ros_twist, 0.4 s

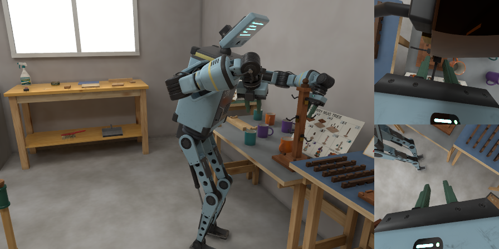R 364 -490 427, 0 45 -89, 100 0 0, 32. L 538 59 292, -33 -31 -89, -70 72 1, 32. Base. Camera 619 -1603 706, -43 85 -29, 89 45 0

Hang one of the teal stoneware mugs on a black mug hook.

right_twist: {linear: {x: 0.000, y: 0.000, z: 0.000}, angular: {x: 0.00, y: 0.00, z: 0.00}}
right_gripper: {position: 0.032}
left_twist: {linear: {x: 0.014, y: 0.014, z: 0.042}, angular: {x: 0.00, y: 0.00, z: 0.00}}
left_gripper: {position: 0.032}
cmd_vel: {linear: {x: 0.000, y: 0.000}, angular: {z: 0.000}}
